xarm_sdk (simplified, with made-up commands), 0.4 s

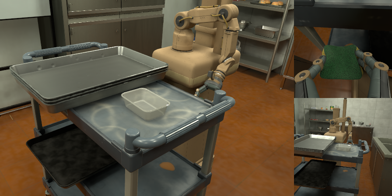R 217 286 820, 76 10 -65, 13 -99 0, 58, tips 0 -40 122, 10 31 123, -10 35 123. Camera 1107 862 1343, -61 -65 -45, -74 67 5
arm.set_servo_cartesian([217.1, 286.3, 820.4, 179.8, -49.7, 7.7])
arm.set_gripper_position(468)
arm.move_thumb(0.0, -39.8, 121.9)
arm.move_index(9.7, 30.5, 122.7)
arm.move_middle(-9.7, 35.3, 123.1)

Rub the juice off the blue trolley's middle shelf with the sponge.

arm.set_servo_cartesian([217.8, 286.3, 782.8, 179.8, -49.6, 7.7])
arm.set_gripper_position(360)
arm.move_thumb(0.0, -35.8, 121.9)
arm.move_index(9.7, 29.0, 122.9)
arm.move_middle(-9.7, 30.3, 123.1)
